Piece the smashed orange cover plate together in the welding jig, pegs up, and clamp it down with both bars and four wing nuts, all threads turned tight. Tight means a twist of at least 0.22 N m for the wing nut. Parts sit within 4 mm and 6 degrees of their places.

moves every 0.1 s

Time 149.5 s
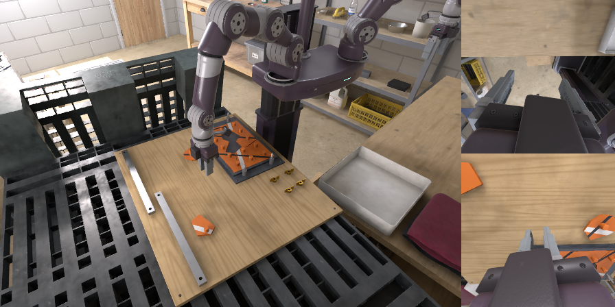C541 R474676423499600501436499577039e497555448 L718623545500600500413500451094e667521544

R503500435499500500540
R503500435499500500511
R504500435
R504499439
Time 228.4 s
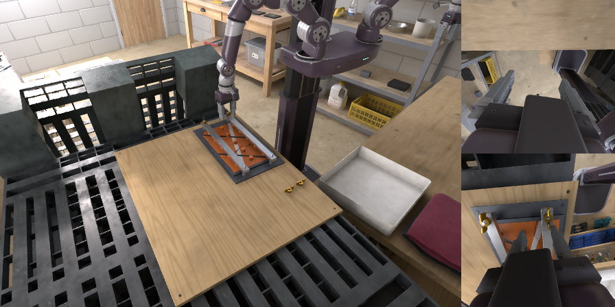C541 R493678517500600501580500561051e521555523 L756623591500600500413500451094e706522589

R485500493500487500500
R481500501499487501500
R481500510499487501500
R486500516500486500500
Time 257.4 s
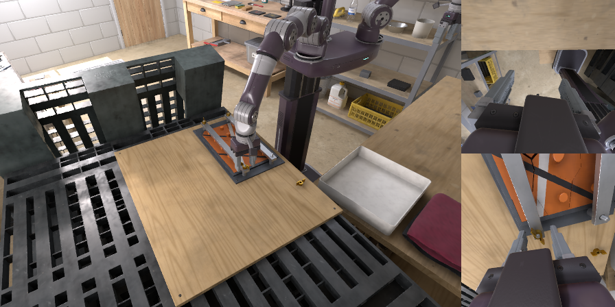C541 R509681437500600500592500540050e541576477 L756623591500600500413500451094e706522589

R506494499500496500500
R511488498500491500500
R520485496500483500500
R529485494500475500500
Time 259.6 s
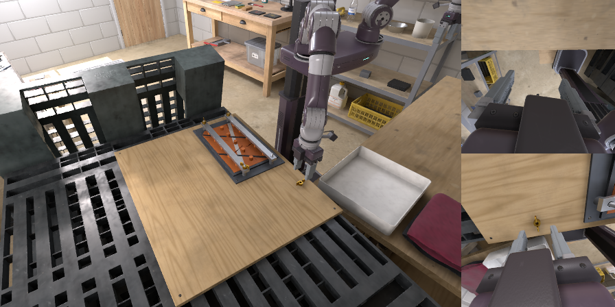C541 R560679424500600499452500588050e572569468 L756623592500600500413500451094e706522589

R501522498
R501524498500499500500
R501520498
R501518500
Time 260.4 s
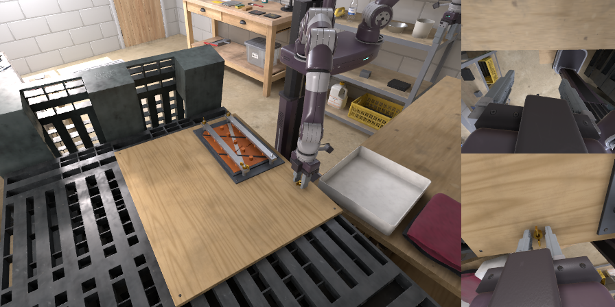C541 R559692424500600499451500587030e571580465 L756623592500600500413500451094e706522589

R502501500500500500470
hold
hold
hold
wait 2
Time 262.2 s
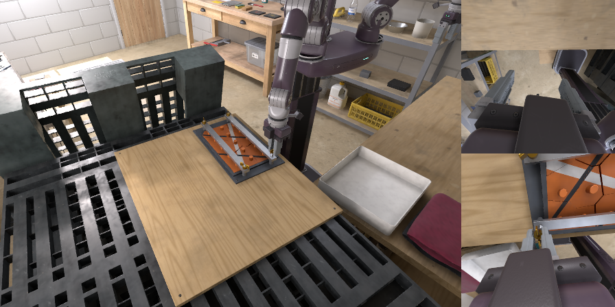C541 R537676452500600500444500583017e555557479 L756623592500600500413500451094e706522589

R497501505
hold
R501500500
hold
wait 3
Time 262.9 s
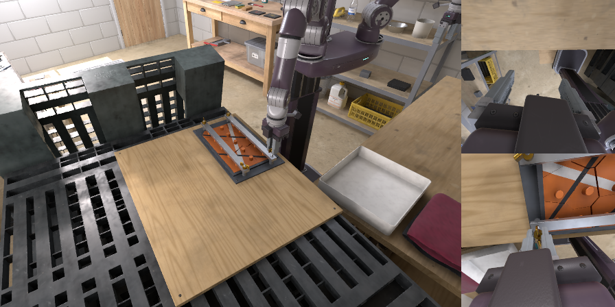C541 R536676452500600500444500583017e554557480 L756623592500600500413500451094e706522589

R501503498499500500500
R501506498499501500500
R501506499499508500500
R501505499500517500500
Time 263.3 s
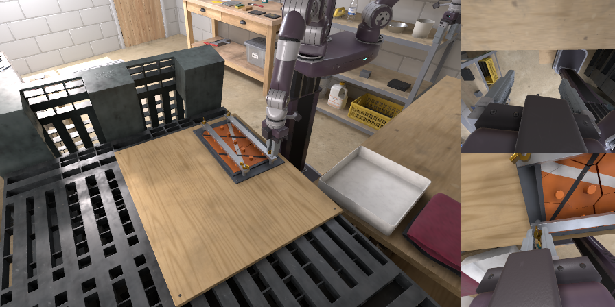C541 R536678452500600499451501587017e554558479 L756623591500600500413500451094e706522589

R502505499500526500500
R502505499500529500500
R501506499500522500500
R501505500500514500500
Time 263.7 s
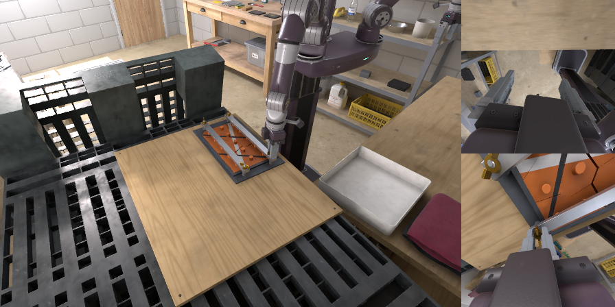C541 R536680452500600499484501599017e553560478 L756623592500600500413500451094e706522589

R501503500500519500500
R501501500500530500500
R501501500500543500500
R501500500500552500500
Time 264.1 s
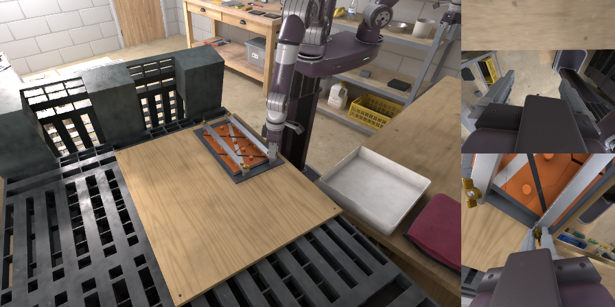C541 R536680452500600499533501594017e553561478 L756623592500600500413500451094e706522589

R501500500500551500500
R501500500500544500500
R501500500500526500500
R501500500500510500500
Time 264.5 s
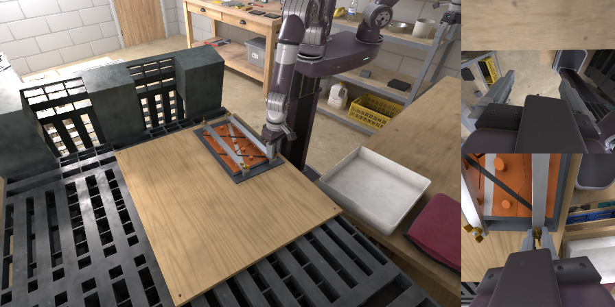C541 R536680452500600499575501566017e553560478 L756623592500600500413500451094e706522589

hold
hold
R501500500500500501533
hold
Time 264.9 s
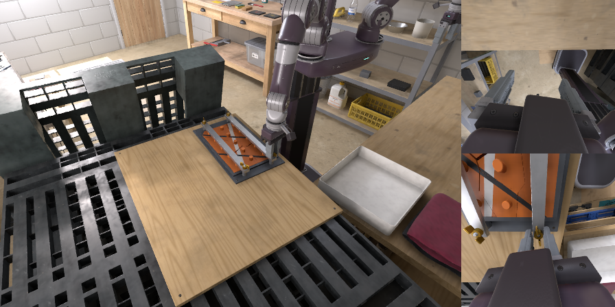C541 R536680452499600498576501565040e553560478 L756623592500600500413500451094e706522589

R501500500
R502500500501499500500
R502499499
R504495497500498500500
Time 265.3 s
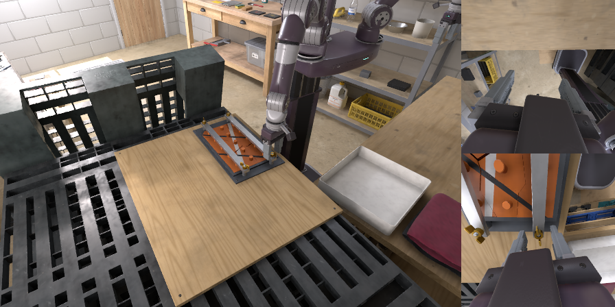C541 R536680452500600499576501565050e553560478 L756623591500600500413500451094e706522589

R505491493500497500500
R506493486500494500500
R506497479500491500500
R502500476500489500500
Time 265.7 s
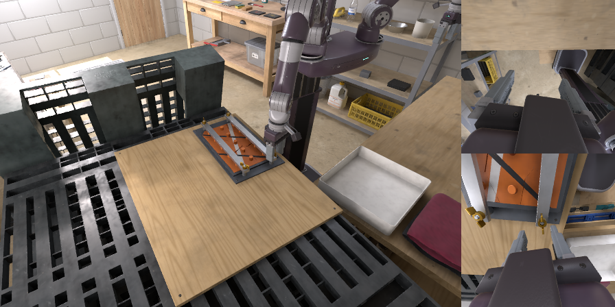C541 R537677445500600499568501573050e556560477 L756623592500600500413500451094e706522589

R497501478500487500500
R491500484500486501500
R484500491499486501500
R480500500499487500500
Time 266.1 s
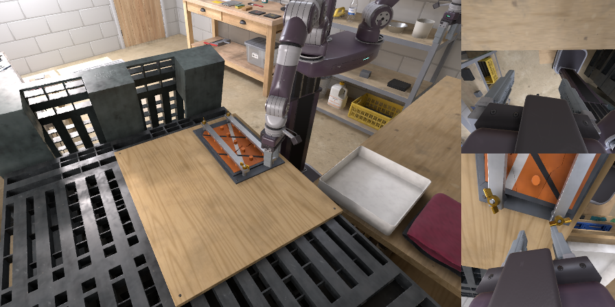C541 R532677440500600499553501585051e554563475 L756623592500600500413500451094e706522589

R480501508499487500500
R484501514500486501500
R492501518500486501500
R503500517500487500500
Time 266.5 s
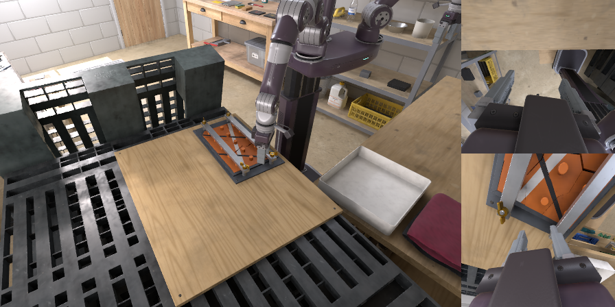C541 R526677446500600498535502594050e550562478 L756623592500600500413500451094e706522589

R513500515501487500500
R523500511501486501500
R529500506501486501500
R531500499501487500500
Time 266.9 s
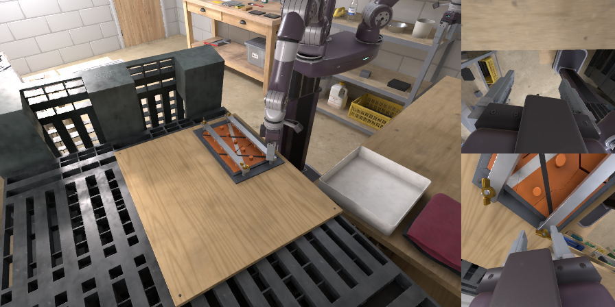C541 R534677449499600498518502598050e553559479 L756623591500600500413500451094e706522589

R531500492501487500500
R523501485500486500500
R514501482500486500500
R503501482500487500500
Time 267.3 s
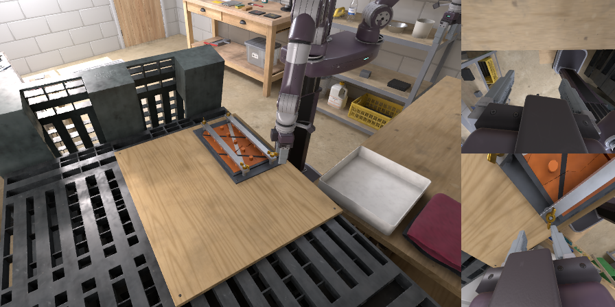C541 R543677444499600499495501600051e559560476 L756623592500600500413500451094e706522589

R493500483500487500500
R484500487499487500500
R479500491499486500500
R479500499499486500500
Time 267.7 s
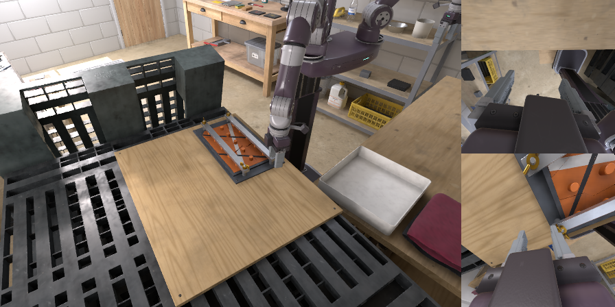C541 R536677439500600499475501597050e556563475 L756623592500600500413500451094e706522589

R483501507500487500500
R491500513500487501500
R500500518500486501500
R511501522500486501500
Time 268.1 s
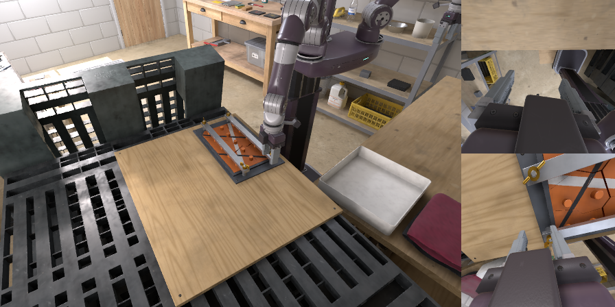C541 R533677445500600498457501590049e553562477 L756623591500600500413500451094e706522589

R519501522501487500500
R526501518501487500500
R529500513501487500500
R527500504501487501500
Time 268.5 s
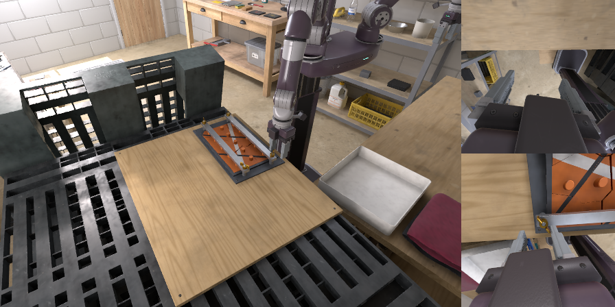C541 R543677452500600498440501580050e557558478 L756623592500600500413500451094e706522589

R522501495501486500500
R514501487500486500500
R506500481500487500500
R497500479500487500500
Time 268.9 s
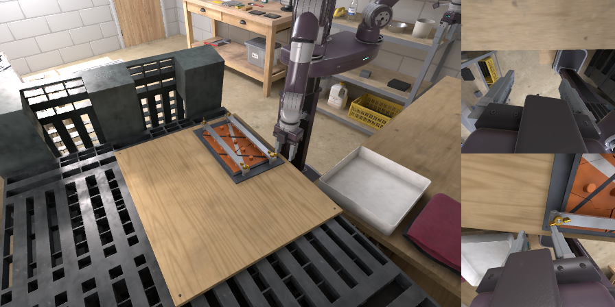C541 R547678446499600499425500566051e562559476 L756623592500600500413500451094e706522589

R489500479500487500500
R484500484499486500500
R482500492500486500500
R485500503500487500500
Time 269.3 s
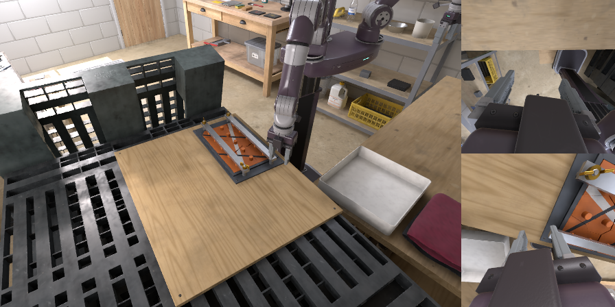C541 R541678441500600499415500552050e558562475 L756623591500600500413500451094e706522589

R488500513500487501500
R495501522499486501500
R501501528500486501500
R509501529501487501500
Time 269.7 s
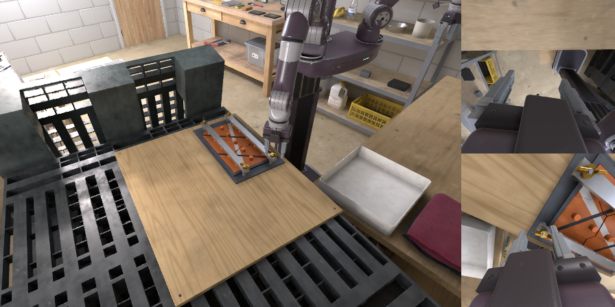C541 R538678451499600498405500532050e556559478 L756623591500600500413500451094e706522589

R515501528501487500500
R519500519501487500500
R520500510501487500500
R519501498501487500500
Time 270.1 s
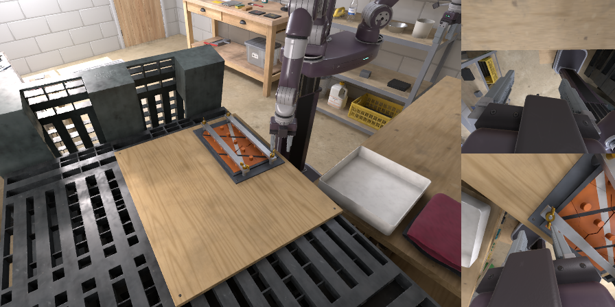C541 R545678458500600499401500513051e558556480 L756623592500600500413500451094e706522589

R516501489500486500500
R511500480500486500500
R505500476500487500500
R498500476500487501500
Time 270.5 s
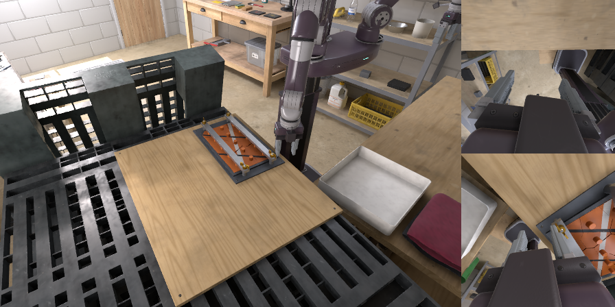C541 R548678450500600499400500493050e562557477 L756623592500600500413500451094e706522589

R492501482500486500500
R486500491499486500500
R482500501499487500500
R481500508500488501500
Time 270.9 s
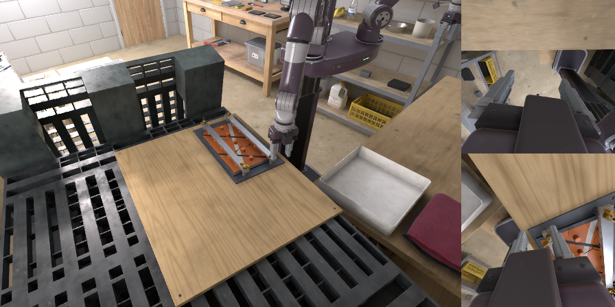C541 R542678448500600499404500473050e559559477 L756623592500600500413500451094e706522589

R481500512500490501500
R486500511500493501500
R492500508500492501500
R498502503500478501500
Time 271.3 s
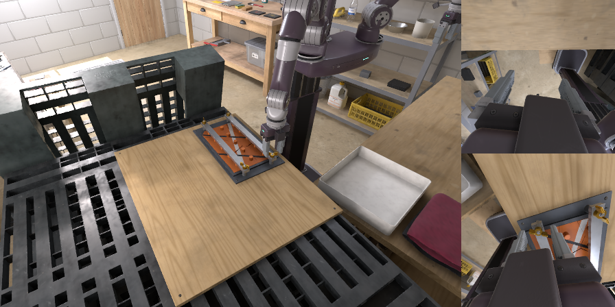C541 R536678452500600499409499459050e554559479 L756623592500600500413500451094e706522589

R501504501500461501500
R502506500500452501500
R501507500500452501500
R501506499500464501500
